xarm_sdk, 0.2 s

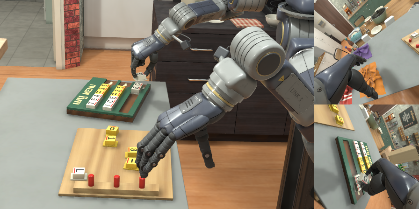R 392 -286 90, 11 -29 -95, 95 30 2, 13, tips 15 27 124, 15 64 125, 7 44 63, -10 43 56, -22 42 51. L 428 548 248, 0 0 -100, -100 0 0, 96, tips 15 12 123, 21 -106 124, 4 -106 125, -13 -107 122, -28 -104 102. Base. Camera 596 1319 716, -15 -90 -41, -99 14 5
right.set_servo_cartesian([392.2, -286.2, 89.7, 178.8, 17.9, 107.1])
right.set_gripper_position(113)
right.move_thumb(15.2, 26.6, 123.8)
right.move_index(15.1, 64.2, 125.2)
right.move_middle(6.9, 44.4, 62.9)
right.move_ring(-10.4, 43.1, 55.7)
right.move_little(-22.1, 42.2, 50.9)
left.set_servo_cartesian([428.3, 548.4, 248.4, 179.9, 0.0, -90.0])
left.set_gripper_position(850)
left.move_thumb(15.1, 12.0, 123.1)
left.move_index(21.1, -105.7, 124.2)
left.move_middle(4.0, -106.2, 125.3)
left.move_ring(-12.5, -106.9, 121.5)
left.move_little(-28.1, -104.4, 102.2)
base.move(0.0, 0.0, 0.0)

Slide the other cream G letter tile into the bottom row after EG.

right.set_servo_cartesian([387.5, -315.6, 86.8, 179.3, 18.3, 91.0])
right.set_gripper_position(0)
right.move_thumb(16.2, 40.1, 120.0)
right.move_index(16.9, 51.5, 121.9)
right.move_middle(6.9, 44.5, 63.0)
right.move_ring(-10.6, 43.3, 55.5)
right.move_little(-21.4, 41.4, 50.7)
left.set_servo_cartesian([428.1, 548.4, 248.6, 179.9, -0.1, -90.0])
base.move(-0.1, -0.1, 0.0)
